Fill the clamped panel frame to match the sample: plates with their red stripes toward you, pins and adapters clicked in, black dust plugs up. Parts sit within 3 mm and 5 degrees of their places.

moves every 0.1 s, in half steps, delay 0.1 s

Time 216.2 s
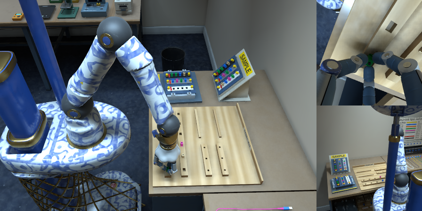C545 R504729394500600500600500500011t500489647i513507647m486507647e467598419

Rt500504497i490494495m510494495
Rm509495496
Ri491496496
hold
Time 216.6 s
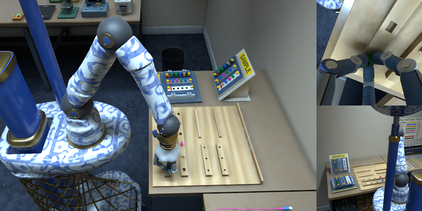C545 R504729394500600500600500500009t500489646i512506647m488506647e467598419

Ri491497496
hold
R500496500
R500482500
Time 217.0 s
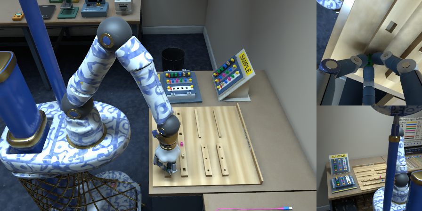C545 R504729394500600500600500500009t500489646i511506647m487506647e466598419

R499466502
R502450513
R508440531
R516448557
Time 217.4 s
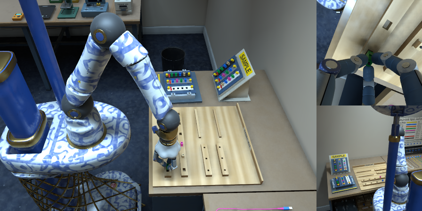C545 R505720396501600500600499500009t500489646i511506647m487506647e458593422

R522462582
R525478596500498500500
R526490600
R525498602
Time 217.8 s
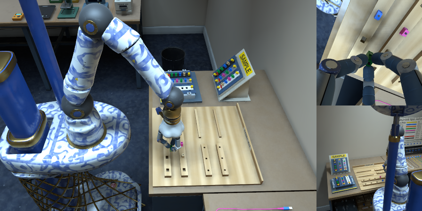C545 R509713414501600499600499501009t500489646i511506647m487506647e454592429

R524500604
R525500602503500499500
R525500602
R525500602501498498500
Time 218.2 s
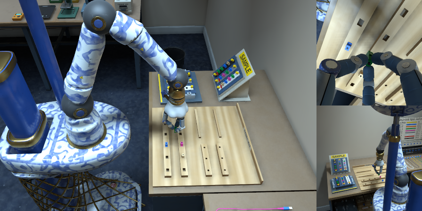C545 R515713437501600499600499501009t500489646i511506647m487506647e457594437

R525500602
R525500602
R524500600503498499500m509497496e515520548
R525500602
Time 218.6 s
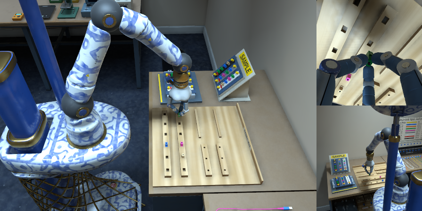C545 R521713460501600499600499502009t500489646i511506647m487506647e460598447

R525498602
R526498600
R526500600501498496500
R525502598
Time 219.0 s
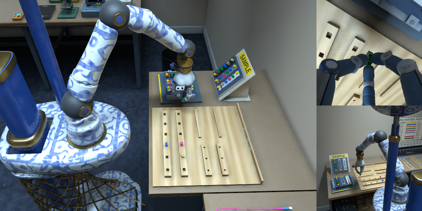C545 R526712482501600499600499503009t500489646i511506647m487506647e464604458

R523502591
R520504580
R516506567
R511512553
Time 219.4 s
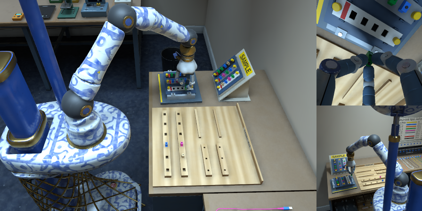C545 R531713502502600499600498503009t500489646i511506647m487506647e468612467

R511518536
R507522517
R501520504
R498510499
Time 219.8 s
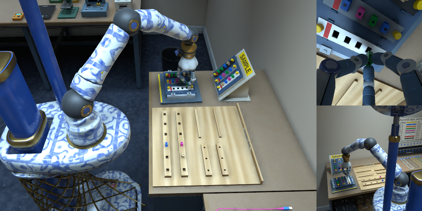C545 R533717508502600499600498503009t500489646i511506647m487506647e471617470

hold
hold
R501502498502492501500
R501504498501486503500
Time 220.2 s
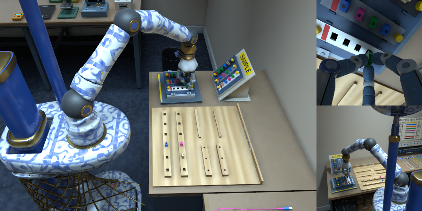C545 R532718508503600500600497503009t500489646i511506647m487506647e471617470

R501504498499490502500
R500504500
R500504500
R500504500
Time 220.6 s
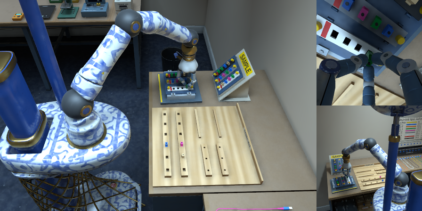C545 R533719508502600500599498510009t500489646i511506647m487506647e472617470

R500504500
R500504500
Rt500504499m510497496
hold
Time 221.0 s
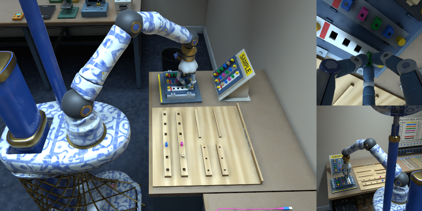C545 R533720508502600500599498510009t500489646i511506647m487506647e472618470

hold
hold
R500506500t500505497i489496495m512496494
R500510500t500510495i484493491m517493490
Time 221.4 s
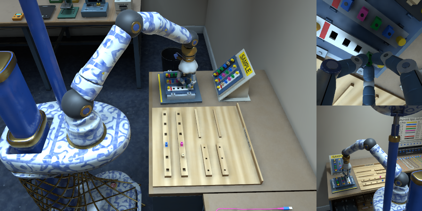C545 R533720508502600500599498510009t500489646i511506647m488506647e472618470

R500510500t500512493i481491488m520491487
R500510500
R500512500i481491488
R500512500
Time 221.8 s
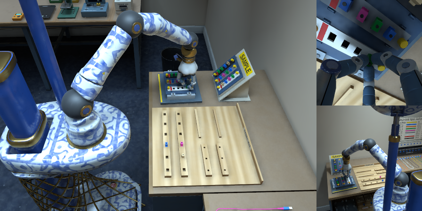C545 R533723508502600500599498510007t500491645i511506647m488506647e473619470

R500516500
R500518500
hold
hold
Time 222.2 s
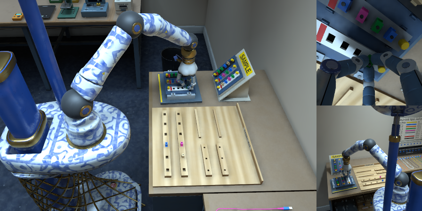C545 R533723508502600500599498510007t500491645i511505646m488506646e473619470

R500502500t500509495i482493490m519492489
R500492500
R500492500t500509496i483493491m518492490
hold
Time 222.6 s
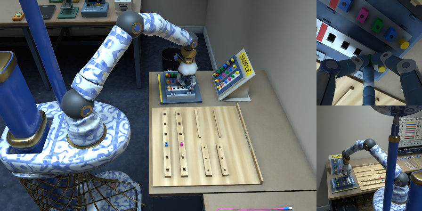C545 R533723508502600500599498510008t500491645i511506646m488506646e473619470

Rt500509496m518493491
Rt500508496i484494491m517494491
Rt500506497i488496494m512495494
R501498498t500502499i496499498m504498498
R500500500t500499500i501500500m499500500
R500498500t500499500i501501500m499501500
R500494500t500498500i501501500m499501500
R501482498t500498499i502501499m499501499
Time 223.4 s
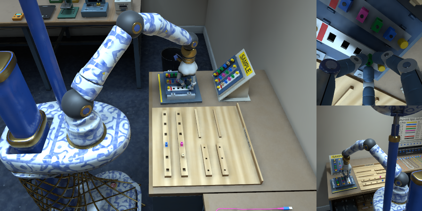C545 R533722508502600500599498510012t500488646i513506647m486507647e473618470

R499470491t500494499i505503499m496503499
R495474466t500493501i505504500
R491486435499502502500t500494501
R487492412499504502500t500496501
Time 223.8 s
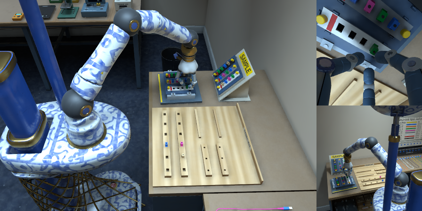C545 R532718503502600500599498510022t500482646i517509647m483509646e471615467

R484496401499504502500
R486498397
R486500395499504502500
R484500395
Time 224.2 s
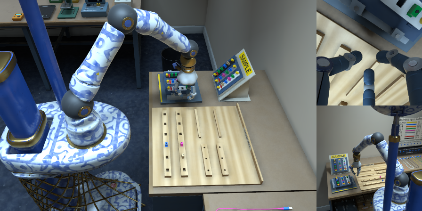C545 R529717481501600500600499507025t500479647i518511647m482510646e468606457

R484498395497504501500
R484498397497504501500
R484500397499504502500e489482464
R484500395499504502500
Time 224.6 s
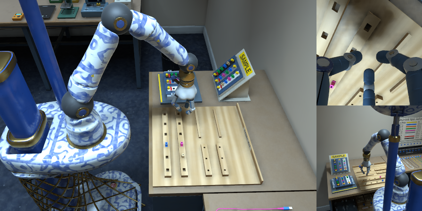C545 R525717458501600500600499504026t500479647i518511647m482510646e466600446

R486502397499504502500
R486506402
R486510408497504501500
R488518421
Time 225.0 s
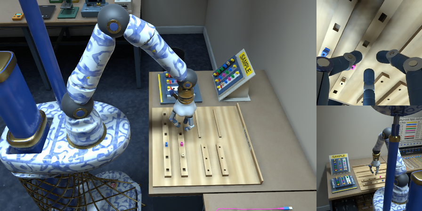C545 R522718433500600500600500501026t500479647i518511647m482510646e464597436

R491526437500502500500
R494536462500502500500
R498540482
R499532496
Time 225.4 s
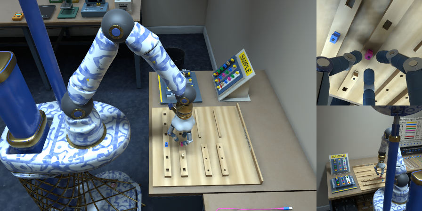C545 R520726424500600500600500500026t500479647i518511647m482510646e469600432

R500522500
R500512500
hold
hold
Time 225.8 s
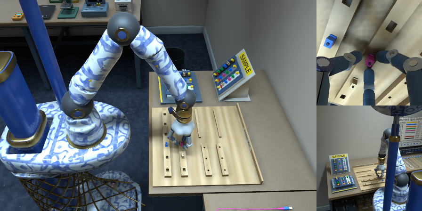C545 R520729424500600500600500500026t500479647i518511647m482510646e472601432

hold
Rt500505500i495497500m504498500
hold
Rt500505500
Rt500505500i495497500m504498500
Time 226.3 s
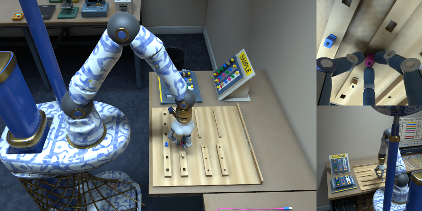C545 R520729424500600500600500500017t500484647i514508647m485508646e472601432

Rt500505500i495497500m504498500
Rt500505500i495497500m504498500
Rt500505500i499499499m500501500
Rt500502498i495497497m503498498
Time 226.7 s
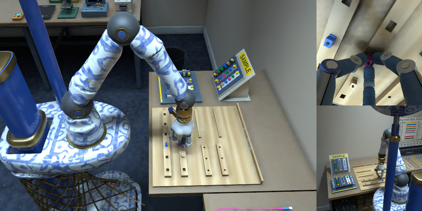C545 R520729424500600500600500500011t500489647i511507648m487508647e471601432

Rt500505497i491495495m508496496
Ri490494495m509495496
hold
Ri492496496
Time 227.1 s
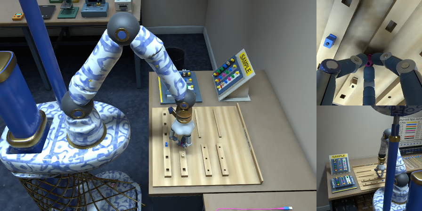C545 R520729424500600500600500500009t500489647i511506647m487507647e472601432

hold
hold
R500482500
R499462502
R499446515
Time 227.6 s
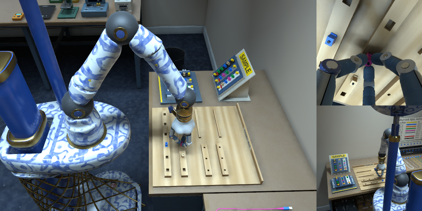C545 R520725424500600500600500500009t500489647i511506647m487507647e469599432

R501440532
R506448561
R507462587500498500500
R509478601
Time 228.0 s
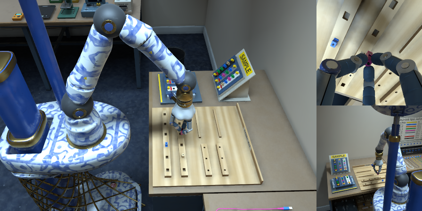C545 R521714434501600500600499500009t500489647i511506647m487507647e462596435

R509490605501498498500
R510498608
R509500605
R509500607501498498500
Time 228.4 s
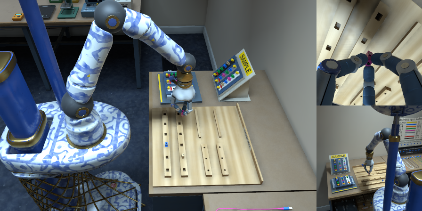C545 R523712460501600499600499501009t500489647i511506647m487507647e462598445

R509500607
R509500605
R510500603503498499500
R508502603
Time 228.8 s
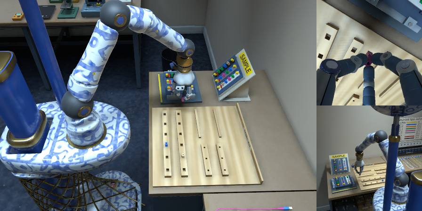C545 R525712481502600499600498503009t500489647i511506647m487507647e463601453

R506502596501498498500e505530551
R506504585
R505508574
R505514553503498499500
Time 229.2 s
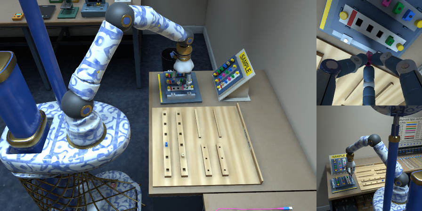C545 R527713501502600499600498504009t500489647i511506647m487507647e465608464

R504520537
R501522520
R500520506501500498500
hold
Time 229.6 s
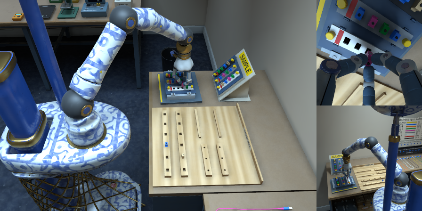C545 R527718508503600500600497504009t500489647i511506647m487507647e468613469

R501502498
hold
hold
R501500498499496504500
R503502499495492507500
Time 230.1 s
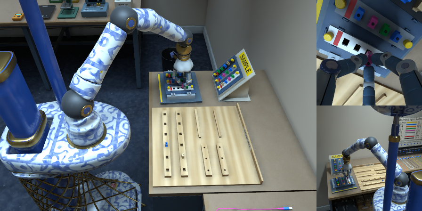C545 R527719508503600500600497504009t500489647i511506647m487507647e468614469

R503504499
R500504500
R500504500
R500504500
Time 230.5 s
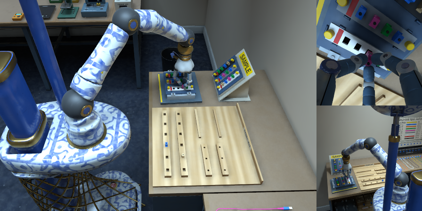C545 R528719508500600498600500508009t500489647i511506647m487507647e469615470

R500504500
R500504500
R500504500
hold
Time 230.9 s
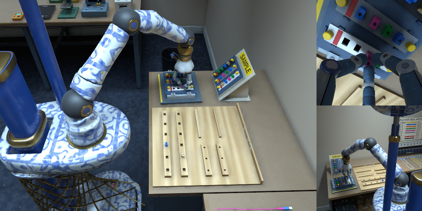C545 R528720508500600498600500508009t500489647i511506647m487507647e470616470

hold
hold
R500504500t500509495i488494493m513495493
R500508500t500514492i482491489m519491488
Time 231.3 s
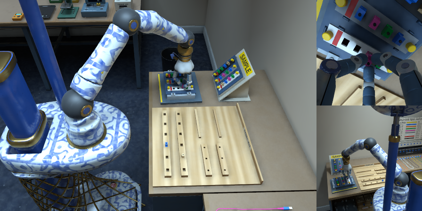C545 R528721508500600498600500508009t500489647i511506647m487507647e470616470

R500510500
R500510500i482491489
R500512500
R501514498
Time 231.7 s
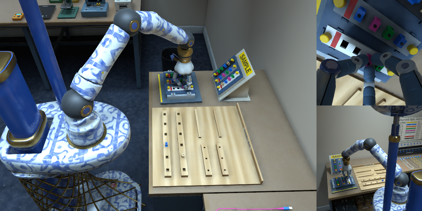C545 R527723508500600498600500508008t500490646i510506647m488507646e470617471

R501516498
R501518498
hold
R503516499t500512494i482490489m517490490
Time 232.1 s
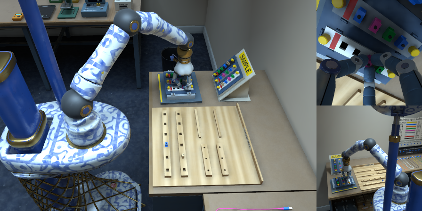C545 R527724508501600498600500508007t500490645i510506646m488507646e471617471

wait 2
R501504498
R501494498t500511494i483491490m516491491
R501494498
Rt500511495i485492491m515492492
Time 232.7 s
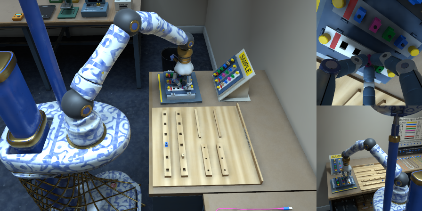C545 R527723508500600498600500508008t500489646i510505646m488507646e470617470

Rt500510495m514492492
Ri486493492m513493493
Rt500507496i490495494m510495495
Rt500503499i496498499m503498499
R500500500t500499500i501500500m500501500
R500498500t500499500i501501500m499501500
R500496500t500499499i501501499m499501499
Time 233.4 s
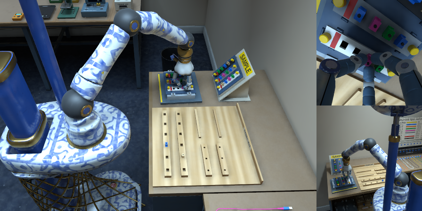C545 R528723508500600498600500508011t500487647i511505647m487507647e470617470

R501482498t500498499i502501499m498501499
R499468491t500494500i506503500m495503500
R489472464t500493500i506504500
R480484436m497502500
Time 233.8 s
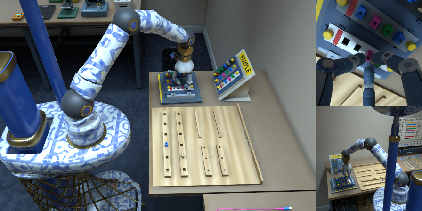C545 R527718506500600498600500508019t500483646i515507646m484509646e468613467

R477492415500502500500m499501500
R473496403500504500500
R471498396499504502500
R471500396
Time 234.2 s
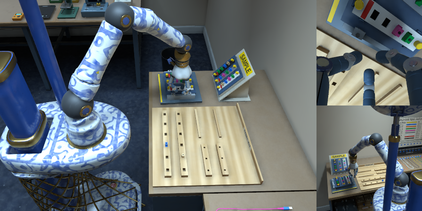C545 R522717487501600499600499506025t500479646i518510646m482510646e464603456

R471500396499502502500
R471500396500504500500
R471498396
R471498396499502502500
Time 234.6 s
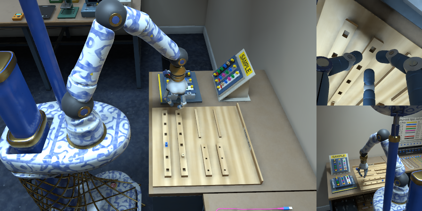C545 R515717464501600499600499504025t500479646i518510646m482510646e459596445

R471500396499504502500
R471502396
R472504401499502502500
R475508408499504502500
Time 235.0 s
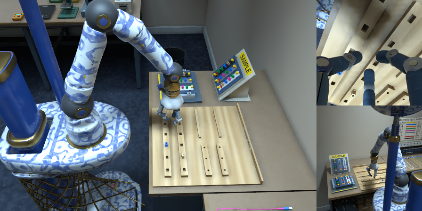C545 R509717441501600500600499502025t500479646i518510646m482510646e455593435

R480518420
R483528434
R489536460
R494540481500502500500
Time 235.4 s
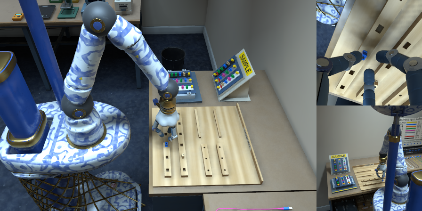C545 R504722425500600500600500500025t500479646i518510646m482510646e458594430

R499534496
R500524500
R500512500
hold
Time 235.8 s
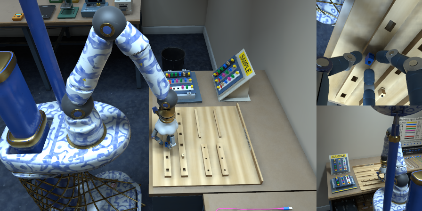C545 R504728424500600500600500500025t500479646i518510646m482510646e463596430

hold
Rt500501500i498499500m502499500
Rt500504500i496498500m504498500
hold
Rt500504500i496498500m504498500
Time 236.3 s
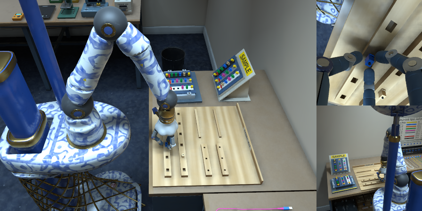C545 R504729424500600500600500500021t500482646i516509647m484509646e463596430

Rt500504500i496498500m504498500
Ri496498500m504498500
Rt500504501i496498500m504498500
Rt500504501i500500499m499500500
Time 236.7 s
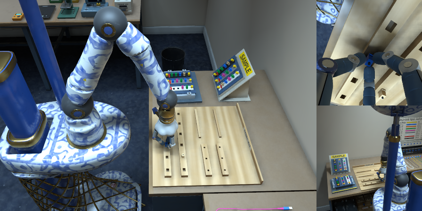C545 R504729424500600500600500500013t500486646i512507647m487507647e463596430

Rt500504500i500500499
Rt500501499i497499499m502499499
Rt500503498i492496497m508496497
Rt500505497i490495496m511494495
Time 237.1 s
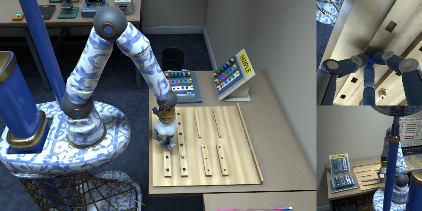C545 R504729424500600500600500500012t500489647i513507647m486508647e463596430

Ri492495496m509495496
Ri492496496m509496496
hold
hold
